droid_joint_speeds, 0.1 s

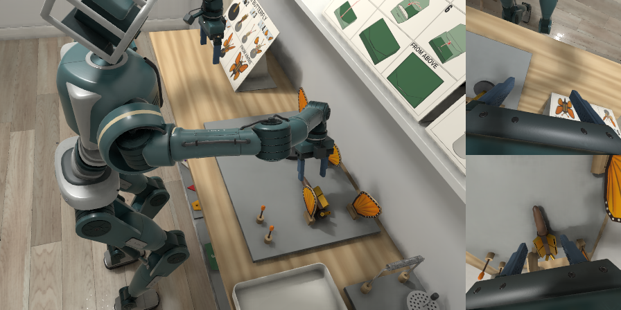R joints 103 27 -124 70 -84 84 -45, 564 -281 91, -4 -37 -93, 100 -10 0, 66. L joints 123 48 -99 113 -63 96 -115, 380 182 280, 0 0 -100, 0 100 0, 110. Torso joints 353. Base. Camera -55 -879 1003, 33 60 -73, 92 -38 10

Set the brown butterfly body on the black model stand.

[-0.15, 0.11, -0.06, -0.03, -0.11, -0.18, -0.07, 0.40, 0.00, 0.01, 0.00, 0.01, 0.00, 0.00, 0.00, 0.00, 0.000, 0.000, 0.000, 0.00]
